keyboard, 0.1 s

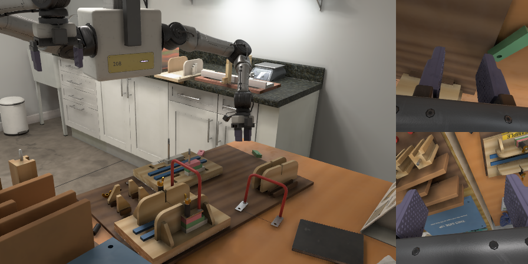R -362 180 940, 0 100 0, 80 0 60, 94. L 220 603 1495, 4 94 -34, 83 16 53, 40. Base. Camera 698, 1 36 93, 100 -3 0

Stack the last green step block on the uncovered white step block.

L> d14 f2 w6 k1 e5
